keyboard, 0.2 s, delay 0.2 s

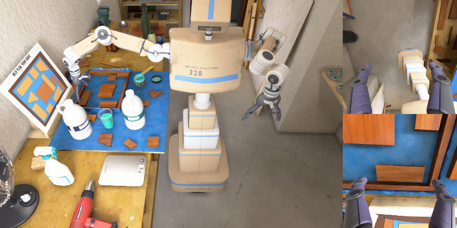R -591 983 1152, -1 100 0, -5 0 -100, 126, tips 0 -81 142, 0 81 142. L 373 772 705, 0 100 0, -100 0 2, 126, tips 0 75 146, 0 -74 147. Base. Camera 1056, -2 72 69, 100 3 0

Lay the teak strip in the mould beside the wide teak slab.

R> r1 w1
